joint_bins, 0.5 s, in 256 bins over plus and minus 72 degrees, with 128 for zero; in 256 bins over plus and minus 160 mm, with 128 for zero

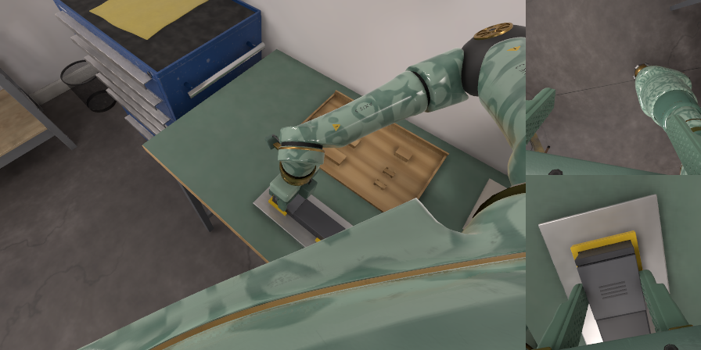R joints 72 46 -112 120 -146 81 37, 306 -191 916, 0 -1 -100, 41 -91 1, 51. L joints 9 134 -10 99 164 -101 31, 328 492 1335, 0 0 -100, 0 -100 0, 110. Torso joints 461. Base. Head -23 60. Camera 92 -26 1482, 46 -20 -87, -40 -92 0

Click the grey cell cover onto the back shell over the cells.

126 127 128 125 127 126 128 100 127 128 128 128 128 128 128 255 128 128 128 128 128 128
